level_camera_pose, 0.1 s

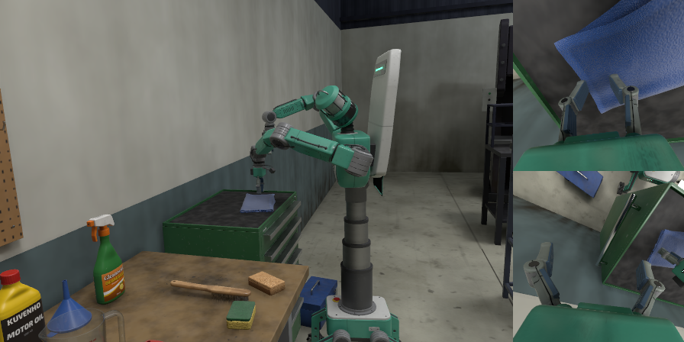R 71 322 2424, 0 100 0, -14 0 -99, 116. L -2 494 2157, 0 100 0, -29 0 -96, 36. Base. Camera 594, -1 17 98, 100 5 0
R518581856500600500486500401116 L499623789500600500471500404036 B500500500

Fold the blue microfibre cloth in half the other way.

L500626789501600500471500404036
